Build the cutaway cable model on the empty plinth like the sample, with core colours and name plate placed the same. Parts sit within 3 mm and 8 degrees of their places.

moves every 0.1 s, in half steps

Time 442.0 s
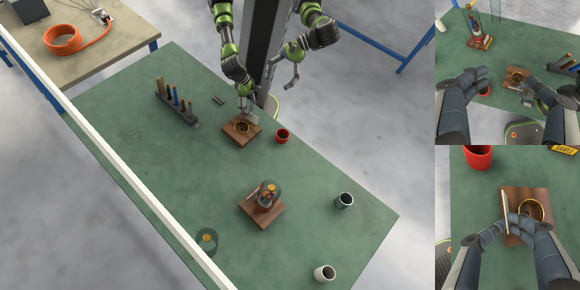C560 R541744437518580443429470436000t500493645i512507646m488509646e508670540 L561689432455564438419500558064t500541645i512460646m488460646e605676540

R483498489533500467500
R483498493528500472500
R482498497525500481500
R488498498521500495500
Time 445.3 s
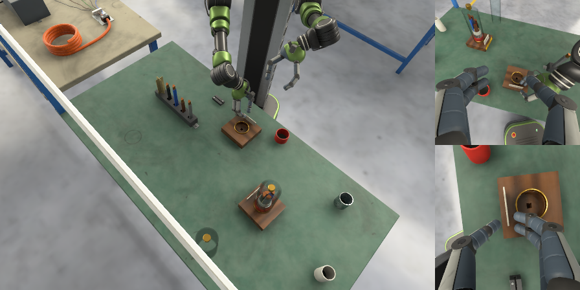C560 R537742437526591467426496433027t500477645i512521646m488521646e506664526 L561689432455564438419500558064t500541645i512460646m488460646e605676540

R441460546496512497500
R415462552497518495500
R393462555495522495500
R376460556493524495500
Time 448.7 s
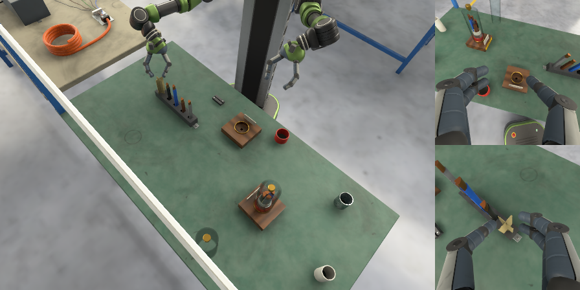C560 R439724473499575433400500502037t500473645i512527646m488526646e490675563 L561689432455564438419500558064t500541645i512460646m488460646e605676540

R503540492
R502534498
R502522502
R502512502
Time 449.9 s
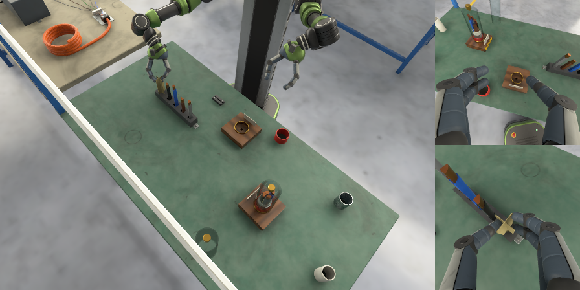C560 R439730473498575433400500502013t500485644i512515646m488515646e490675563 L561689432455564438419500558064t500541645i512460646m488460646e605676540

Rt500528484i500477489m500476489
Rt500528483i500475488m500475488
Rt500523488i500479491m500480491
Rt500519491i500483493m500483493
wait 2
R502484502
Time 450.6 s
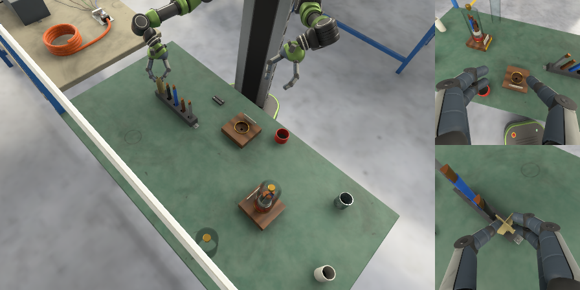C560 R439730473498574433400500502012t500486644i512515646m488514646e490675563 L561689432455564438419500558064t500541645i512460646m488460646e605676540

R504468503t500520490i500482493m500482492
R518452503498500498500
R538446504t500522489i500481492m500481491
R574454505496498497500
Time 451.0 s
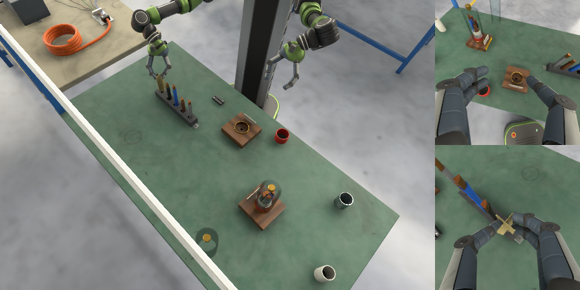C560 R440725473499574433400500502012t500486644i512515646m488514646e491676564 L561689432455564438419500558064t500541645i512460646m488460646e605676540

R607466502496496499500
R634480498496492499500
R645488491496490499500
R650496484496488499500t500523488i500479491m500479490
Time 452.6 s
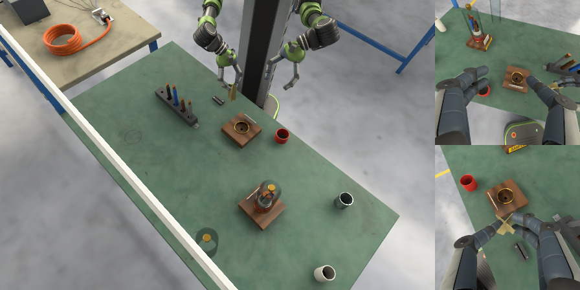C560 R521719453522574437405500467011t500486644i512514645m488514646e503677567 L561689432455564438419500558064t500541645i512460646m488460646e605676540

R529494492
hold
R504496503500498500500
R502498502
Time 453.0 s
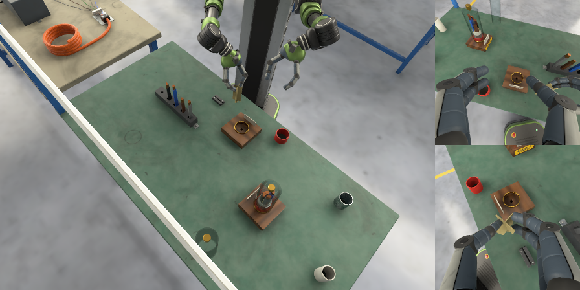C560 R526718451524574437406500465011t500486644i512514645m488514646e503677566 L561689432455564438419500558064t500541645i512460646m488460646e605676540

hold
hold
B501506495
B504516487
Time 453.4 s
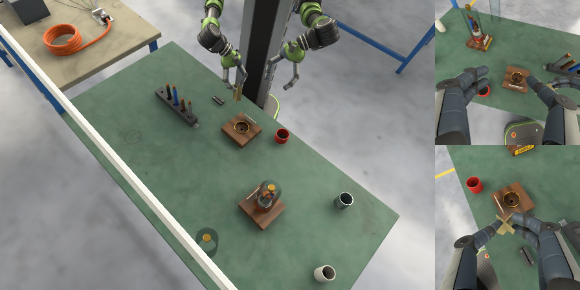C560 R526718451524574437406500465011t500486644i512514645m488514646e504677566 L561688432455564438419500559064t500541645i512460646m488460646e606676539

B507528477
Rt500527485m500475487 B509538469
B511548462
B513555456
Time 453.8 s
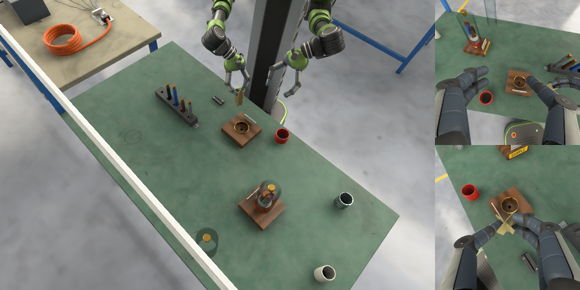C560 R529718444518574435403500474011t500486644i512514645m488514646e515677561 L561688422449564443425500566064t500541645i512460646m488460646e615676526

B515560452
B516562449
B516563449
B516561450
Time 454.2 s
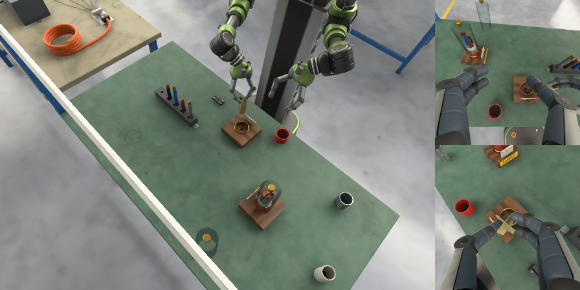C560 R532718433508574434401500488011t500486644i512514645m488514646e535677551 L561689406441564451435500576064t500541645i512460646m488460646e628676503

B515556454
B513550459
B510542466
B507532473
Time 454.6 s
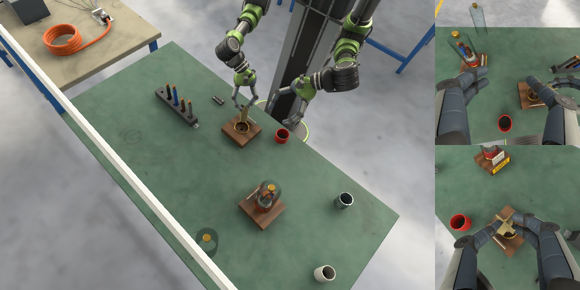C560 R532718423500575433400500500011t500486644i512514645m488514646e550677540 L558689393436564458444499583064t500541645i512460646m488460646e637676481

B505521482
hold
hold
hold
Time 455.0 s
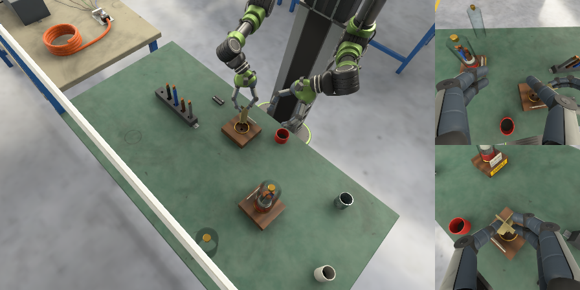C560 R532718423499574433400500502011t500486644i512514645m488514646e553677538 L557689392435564459446500584064t500541645i512460646m488460646e638676476

R501512504 B500501499
R504526501
R507534497
R506532499
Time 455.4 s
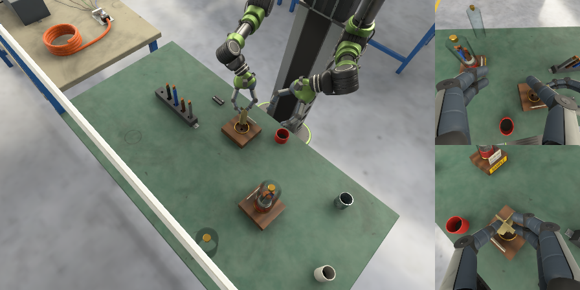C560 R532722423499574433400500502011t500486644i512514645m488514646e554677538 L557689392435564459446500584064t500541645i512460646m488460646e638676475

R502522502
R501514504
hold
hold
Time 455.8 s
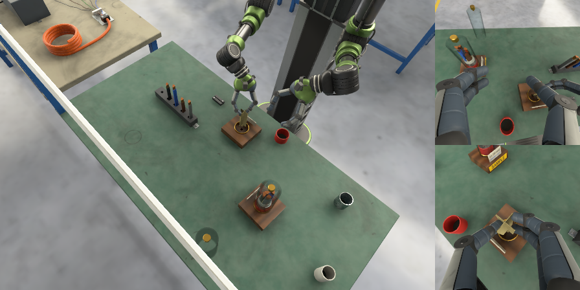C560 R532724423499574433400500502011t500486644i512514645m488514646e554677538 L557688392435564459446500584064t500541645i512460646m488460646e638676475

hold
hold
hold
hold
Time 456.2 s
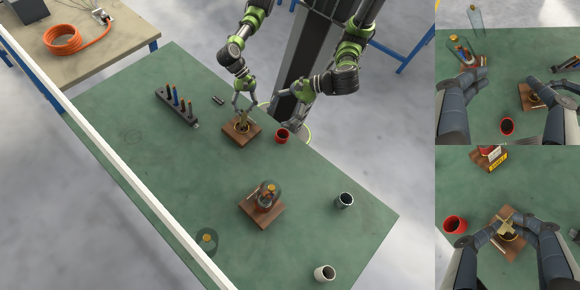C560 R532724422499574433400500502011t500486644i512514645m488514646e554677538 L557689392435564459446500584064t500541645i512460646m488460646e638676475

R500510502498500502500
R502520500497500504500
R502532500
R502534500498502502500
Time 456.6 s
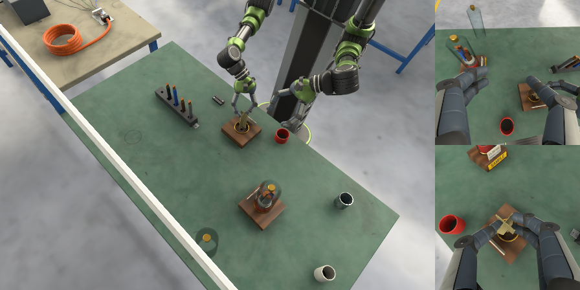C560 R532728422498574432400499502011t500486644i512514645m488514646e554677538 L557689392435564459446500584064t500541645i512460646m488460646e638676475

R502532500
R500528500
R500524502
R500522502
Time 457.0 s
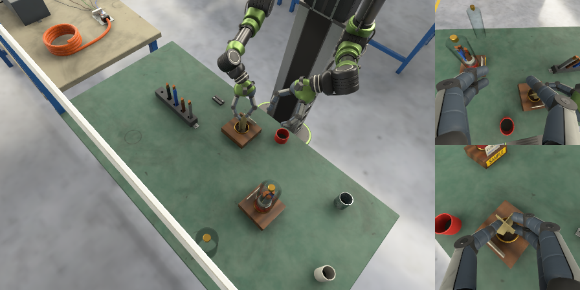C560 R532732422497573432400499503011t500486644i512514645m488514646e554677537 L557689392435564459446500584064t500541645i512460646m488460646e638676475

hold
R502508502
hold
R502500502
hold
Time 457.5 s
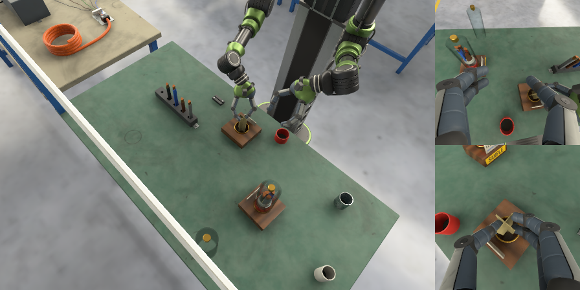C560 R532734422497573432400499503011t500486644i512514645m488514646e553677537 L557689392435564459446500584064t500541645i512460646m488460646e638676475

hold
Rt500514494i500487495m500486494
Rt500501500i500499500m500499500
Rt500498500i500501500m500501500
Rt500498500i500503500m500503500
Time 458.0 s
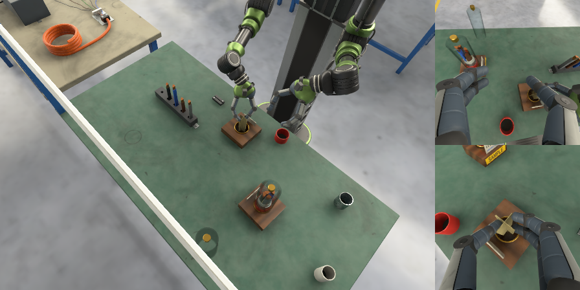C560 R532734422497573432400499503015t500483644i512515646m488515646e553677537 L557689392435564459446500584064t500541645i512460646m488460646e638676475

Rt500497500i500504500m500503500
Rt500495500i500506500m500507500
Rt500493501i500506501m500507500
Rt500495501m500505500
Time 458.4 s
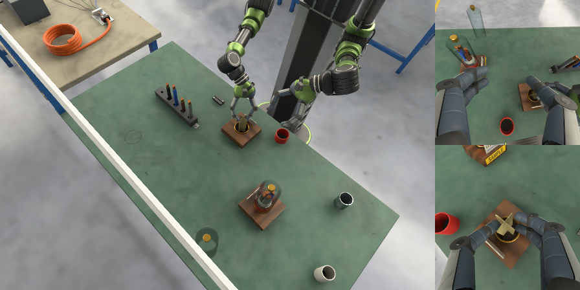C560 R532734422497573432400499503027t500478645i512521646m488522646e553677537 L557689392435564459446500584064t500541645i512460646m488460646e638676475

hold
hold
R501488504 L505498493
R501468506 L510498475500496500500
R500442512t500499500i500501500m500501500 L520498446500492500500
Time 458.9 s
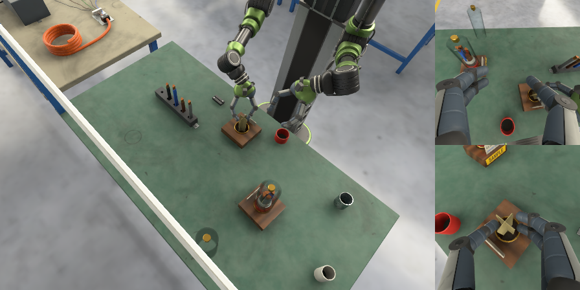C560 R533733422497573432400499503029t500476645i512523647m488523646e554677537 L557689392435564459446500584064t500541645i512460646m488460646e638676475

R501418518 L528498417500488500500
R502406541 L536498392500484500500
R504400569i500501500 L543498377500480500500
R505408600 L546498369500476500500
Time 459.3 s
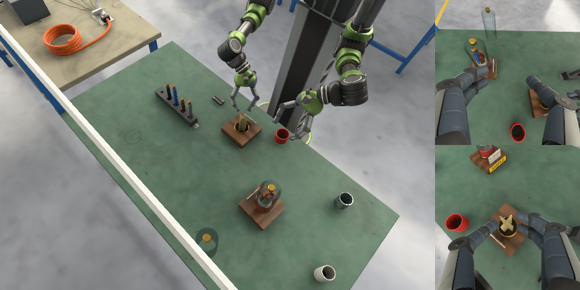C560 R533719427497573432400499503031t500475645i512524647m488524646e556677543 L562689376438564455440499580064t500541645i512460646m488460646e634677466

R506420622 L546498367498472500500
R506434624 L546498367498468500500
R507448606 L546496369498464498500
R505462576 L544496367500462498500
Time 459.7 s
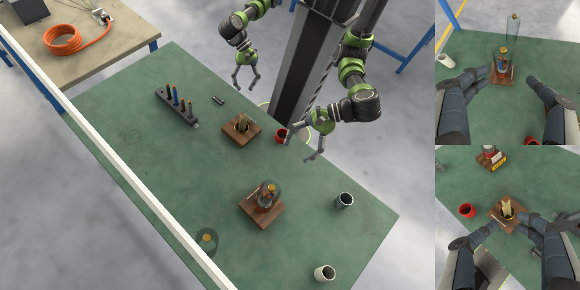C560 R533708445497573432400499503031t500475645i512524647m488524646e564676555 L570689355446564445428499570064t500541645i512460646m488460646e631676454

R504478543 L544498367500460498500
L544498365500460500500
L544498365498460500500
L544498367498460500500
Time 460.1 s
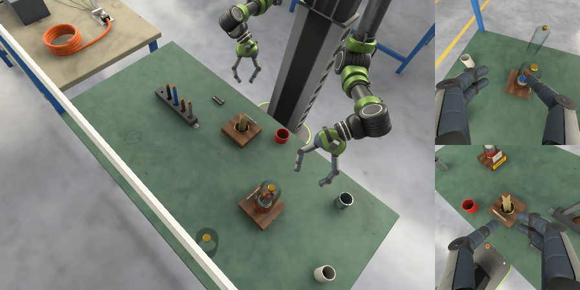C560 R534705450497573432400499503031t500475645i512524647m488524646e567675559 L576689333459565436415499553064t500541645i512460646m488460646e629674442

L544496367498460500500
L544496369498462500500
L544496367498464500500
L544496367498466500500
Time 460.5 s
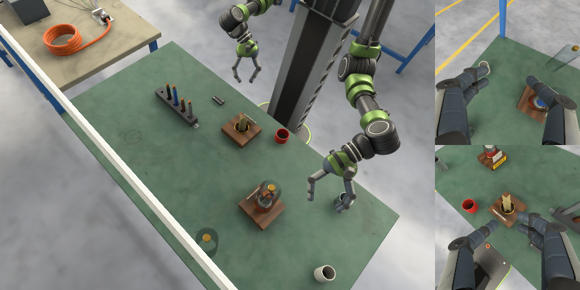C560 R534705450497573432400499503031t500475645i512524647m488524646e567675559 L583688312473565429406500535064t500541645i512460647m488460646e628670429

L544496367498470500500
L544496369500474500500
L543496371500476500500
L539496385500480500500
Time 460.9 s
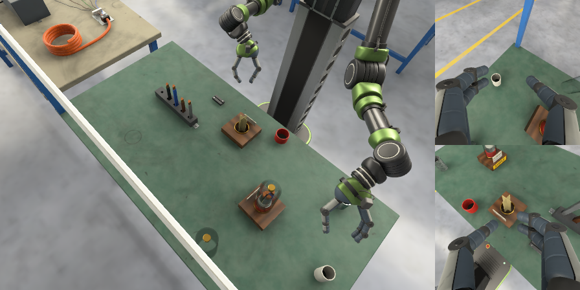C560 R534705450497573432400499503031t500475645i512524647m488524646e567675559 L590688290484565425402500521064t500541645i512460646m488460647e627662414

L532496406498484498500
L522496436
L511496465
L506496487500498500500
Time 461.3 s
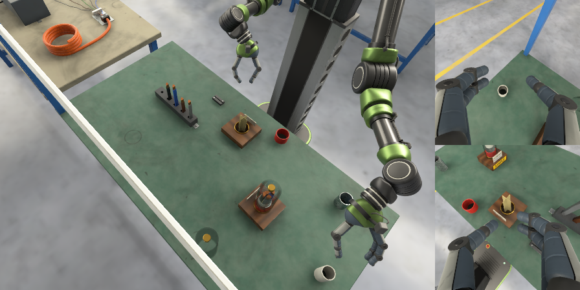C560 R534705450497573432400499503031t500475645i512524647m488524646e567675559 L594688278489564424401500514064t500541645i512460647m488460647e627654404

hold
hold
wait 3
L499496504
hold
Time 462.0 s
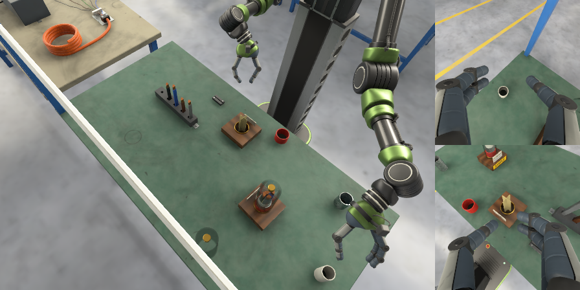C560 R534705450497573432400499503031t500475645i512524647m488524646e567675559 L595688277490565424401500514064t500541645i512460647m488460646e627654403

hold
L499496504
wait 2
R499502504 L500500502
R499512504e498512498 L499508504e498512500
R499526504e498526498 L499522504e498526500
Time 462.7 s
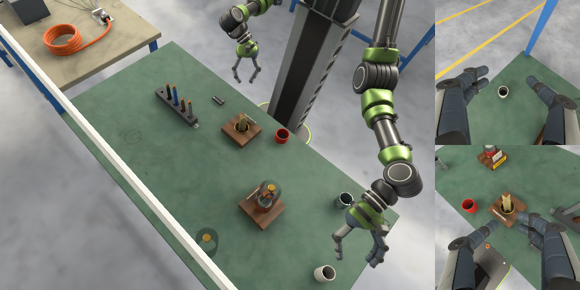C560 R534706450497573432400499503031t500475645i512524647m488524646e567675559 L595689277490565424401500514064t500541645i512460646m488460646e627654403

R499542504e498544498 L499540504e500542500
R500556502e498554498 L500554502e500552500
R500570502e498558498 L500568502e500558500
R500568502e498560498 L500566502e500560500
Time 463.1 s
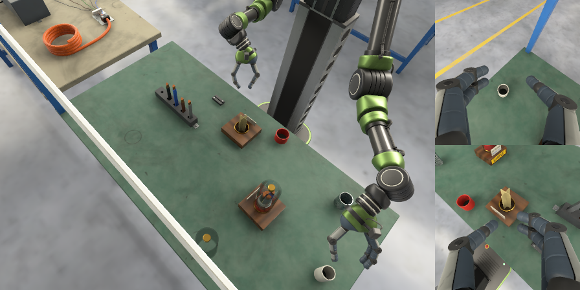C560 R534715450497573432400499503031t500475645i512524647m488524646e567683559 L595698277490565424401500514064t500541645i512460646m488460646e627661403

R500564502e498560498 L501562504e500560500
R501558504e498560498 L501556504e500558500
R501556504e498560498 L501554504e500558500
R501558504e498560498 L499558504e498558498
